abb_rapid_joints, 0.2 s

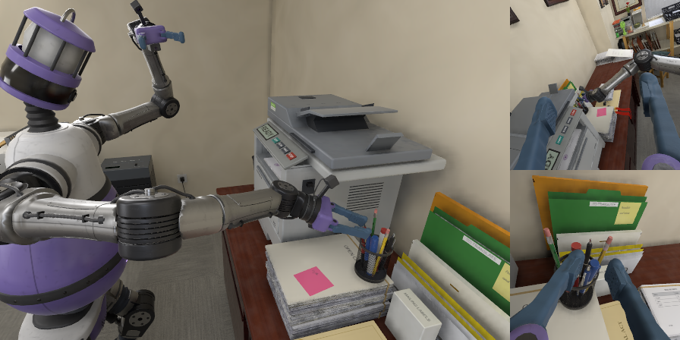R joints 101 33 -116 71 -154 51 102, 789 -340 303, 90 -32 -31, -37 -93 -10, 28. L joints 98 36 -24 109 -78 73 12, 356 104 712, 35 -93 -14, -93 -34 -14, 100. Torso joints 219. Camera 405 -815 709, 22 88 -42, 97 -24 0
T_ROB_R: MoveAbsJ [100.5,33.4,-115.9,70.9,-153.8,50.5,101.8], vmax, fine, tool0;
T_ROB_R: g_MoveTo 27.5;
T_ROB_L: MoveAbsJ [97.8,36.5,-23.9,109.2,-78.1,72.9,11.9], vmax, fine, tool0;
T_ROB_L: g_MoveTo 100.0;
Set_torso [218.5];

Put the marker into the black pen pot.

T_ROB_R: MoveAbsJ [104.2,37.8,-115.8,80.6,-153.5,55.6,101.7], vmax, fine, tool0;
T_ROB_R: g_MoveTo 58.5;
T_ROB_L: MoveAbsJ [98.0,36.4,-24.0,109.1,-78.1,73.0,12.0], vmax, fine, tool0;
